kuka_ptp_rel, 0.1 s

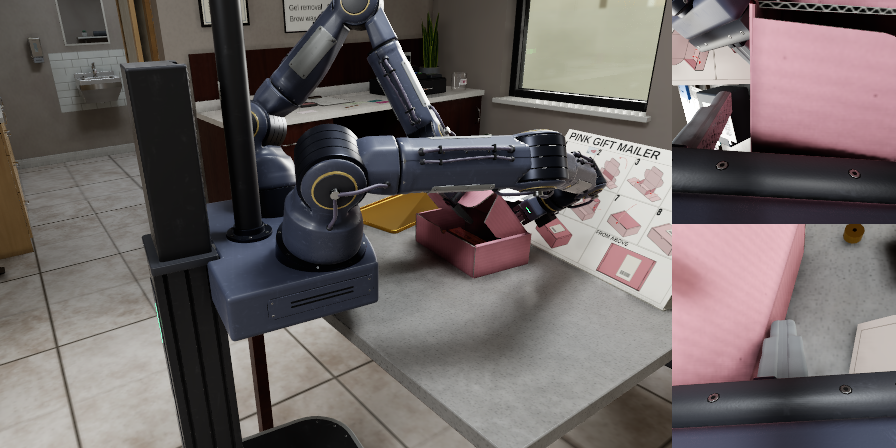R joints 18 86 45 45 -22 72 -100, 604 -28 65, -22 71 -67, 95 30 0, 0. L joints -41 55 -8 108 -108 32 42, 517 -31 139, 68 -1 -74, -74 1 -68, 90. Torso joints 579. Base. Camera -245 -912 545, 38 85 -37, 91 -42 -4

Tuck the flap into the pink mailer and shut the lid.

R: PTP_REL {A1 -0.03, A2 0.04, A3 0.00, A4 -0.09, A5 0.00, A6 0.05, A7 -0.01}
L: PTP_REL {A1 -1.62, A2 -3.02, A3 0.55, A4 2.22, A5 3.12, A6 0.92, A7 -2.09}
